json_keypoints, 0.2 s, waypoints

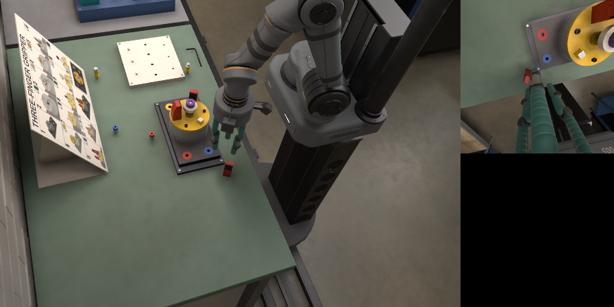R 327 93 120, 0 -1 -100, 48 -88 0, 46. Base. Camera 680 738 1138, -29 -49 -82, -93 33 12
{"arm": {"points": [327.4, 93.3, 240.1, 311.4, 121.8, 119.9, 343.0, 63.3, 120.3]}, "base": [0.0, 0.0, 0.000]}

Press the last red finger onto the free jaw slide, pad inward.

{"arm": {"points": [319.1, 121.1, 214.1, 304.2, 150.5, 94.0, 335.3, 91.8, 94.2]}}
